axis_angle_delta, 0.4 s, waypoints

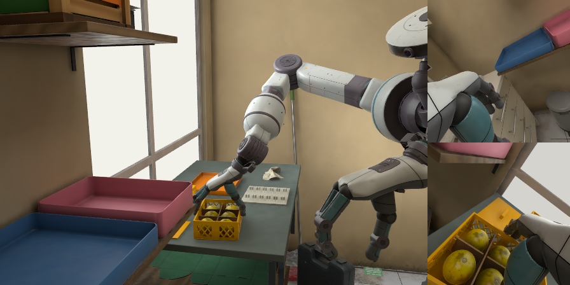R 709 -243 58, 0 0 -100, 99 -17 0, 119, tips 22 -23 146, 30 139 146, 6 139 149. L 536 489 273, 21 3 -98, -97 -13 -21, 59, tips 21 -18 154, 34 -97 155, 9 -98 155. Base. Camera 788 1090 574, -5 -98 -19, -100 5 -2

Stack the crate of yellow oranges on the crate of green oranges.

right position: 0.1 0.0 2.7; rotation: 0.01 1.00 -0.10 0.5; thumb: 0.0 1.9 0.5; index: 0.0 -1.3 0.5; middle: 0.0 -1.2 0.2
left position: 0.0 0.0 0.0; gripper: 6.0; thumb: 0.0 0.0 0.0; index: 0.0 -0.1 0.0
